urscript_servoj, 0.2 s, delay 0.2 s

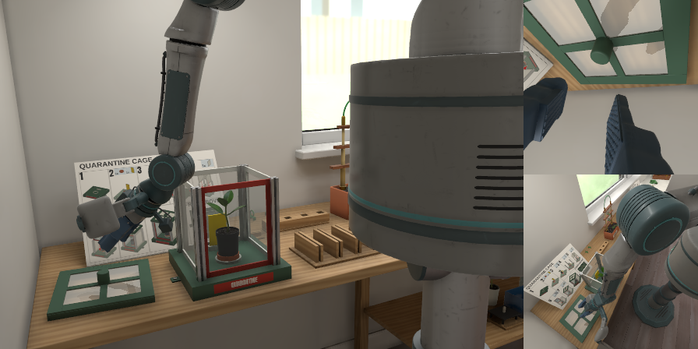R joints -70 86 81 -7 -33 1, 261 671 131, 19 68 -71, -97 25 -2, 41. Torso joints 508. Base. Camera -646 294 477, 98 3 -21, 2 -100 -3
servoj([-1.2184, 1.4964, 1.4195, -0.1154, -0.5675, 0.0127])
rq_move(139)
set_torso([0.508])
set_base([0.000, 0.000, 0.0000])

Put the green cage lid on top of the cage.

servoj([-1.2407, 1.5925, 1.3240, 0.0167, -0.5684, 0.0009])
set_base([0.000, 0.000, 0.0001])
